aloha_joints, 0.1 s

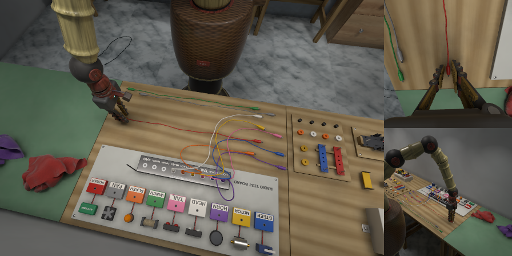R joints 31 44 14 100 -1 22 61, 517 -288 31, -1 0 -100, 100 -1 -1, 20. Torso joints 285. Base. Camera 817 70 680, -41 -9 -91, -18 98 -1
[0.533, 0.774, 0.239, 1.742, -0.017, 0.389, 1.063, 0.15, 0.285, 0.000, 0.000, 0.000]

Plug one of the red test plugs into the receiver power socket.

[0.531, 0.793, 0.249, 1.732, -0.007, 0.367, 1.056, 0.15, 0.285, 0.000, 0.000, 0.000]
